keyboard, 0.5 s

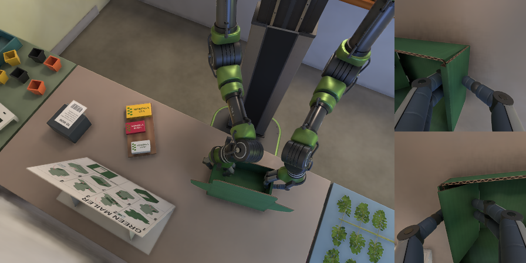R 86 1017 336, -4 100 -3, 96 3 -29, 39, tips 0 -28 145, 12 28 146, -12 30 147. L 287 1031 277, -40 92 -5, 87 36 -33, 6, tips 0 11 143, 12 -12 148, -12 -12 148. Base. Camera 1936, 1 90 44, 100 -1 0

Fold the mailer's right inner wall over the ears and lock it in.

R> a5 f17 w2 k4 q1 l2 x17 thumb 0 7 -3 index 0 -9 -2 middle 0 -10 -2 L> a4 r68 s5 j1 z37 thumb 0 20 2 index 0 -18 -1 middle 0 -18 -1
